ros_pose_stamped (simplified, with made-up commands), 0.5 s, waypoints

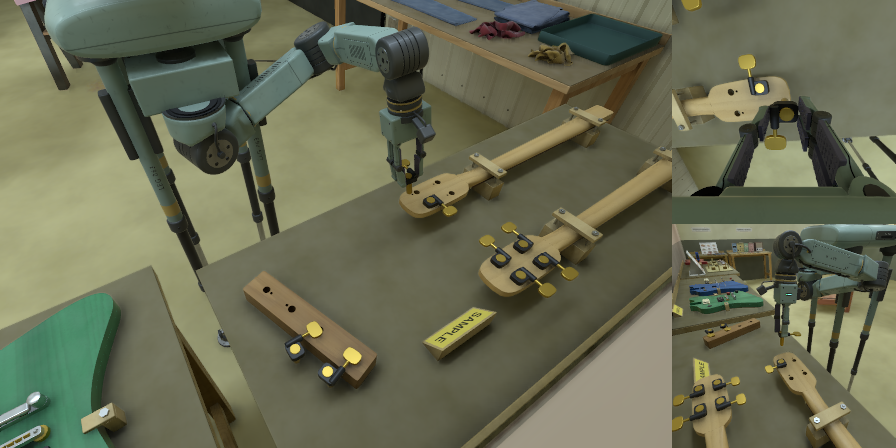R 516 362 171, 11 14 -98, -7 -99 -15, 35. Base. Camera 1001 -50 665, -62 30 -73, 45 89 -1
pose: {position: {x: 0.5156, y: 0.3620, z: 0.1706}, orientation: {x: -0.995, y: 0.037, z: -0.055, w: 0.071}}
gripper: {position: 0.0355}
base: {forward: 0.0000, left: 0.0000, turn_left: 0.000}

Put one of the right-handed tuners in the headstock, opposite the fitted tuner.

pose: {position: {x: 0.4953, y: 0.4162, z: 0.1473}, orientation: {x: -0.999, y: -0.049, z: 0.000, w: 0.001}}
gripper: {position: 0.0000}
base: {forward: -0.0001, left: -0.0001, turn_left: 0.000}
